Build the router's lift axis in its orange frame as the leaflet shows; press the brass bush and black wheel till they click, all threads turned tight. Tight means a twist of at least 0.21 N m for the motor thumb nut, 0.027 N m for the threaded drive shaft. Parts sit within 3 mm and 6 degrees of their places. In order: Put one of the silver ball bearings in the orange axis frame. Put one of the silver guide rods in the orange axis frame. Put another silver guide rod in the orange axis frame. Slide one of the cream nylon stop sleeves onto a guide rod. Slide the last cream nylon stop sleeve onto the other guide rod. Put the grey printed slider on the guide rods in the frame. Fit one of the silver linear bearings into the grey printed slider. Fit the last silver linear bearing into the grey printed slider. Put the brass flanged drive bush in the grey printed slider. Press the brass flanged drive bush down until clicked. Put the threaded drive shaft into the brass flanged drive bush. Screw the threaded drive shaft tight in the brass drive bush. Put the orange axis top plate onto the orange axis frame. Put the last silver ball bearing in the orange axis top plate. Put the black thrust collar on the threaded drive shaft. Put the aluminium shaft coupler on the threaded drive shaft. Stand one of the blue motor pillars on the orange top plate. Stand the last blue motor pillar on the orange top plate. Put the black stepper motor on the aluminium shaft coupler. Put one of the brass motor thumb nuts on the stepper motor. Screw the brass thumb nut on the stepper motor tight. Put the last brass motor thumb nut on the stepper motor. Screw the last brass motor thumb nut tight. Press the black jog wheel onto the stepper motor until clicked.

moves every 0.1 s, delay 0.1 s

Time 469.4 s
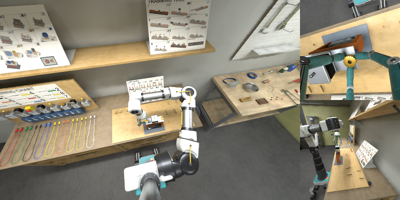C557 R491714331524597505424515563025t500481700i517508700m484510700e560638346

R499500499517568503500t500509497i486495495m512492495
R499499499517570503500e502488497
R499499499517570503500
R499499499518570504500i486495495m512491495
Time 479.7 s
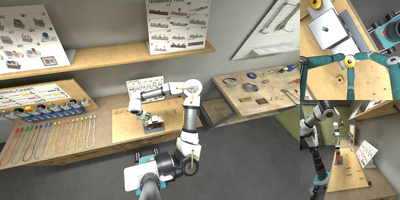C557 R491715331523597505427520435023t500481699i516507699m485511699e556611337

R499498499497484501500t500499500i501501500m499501500
R500496499494476503500t500498500i501501500m498501500
R501496499493469504500t500498500i501501500m498501500
R502497499492464505500i502501500m498501500
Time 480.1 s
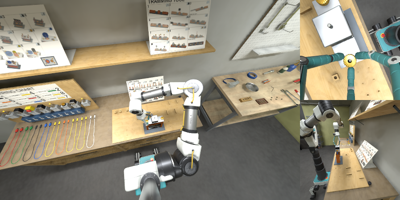C557 R491714331521598505438517424028t500479699i518508699m484512699e558613337

R502501499492462505500
R501503499493465505500t500499500i502502500m498500500
R500503499496476503500i501502500
R499501499t500499500m498499500
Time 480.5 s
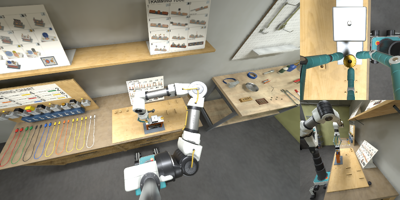C557 R491714331514599503474507404032t500477699i520510699m482513699e566618339

Ri500501500
hold
hold
hold
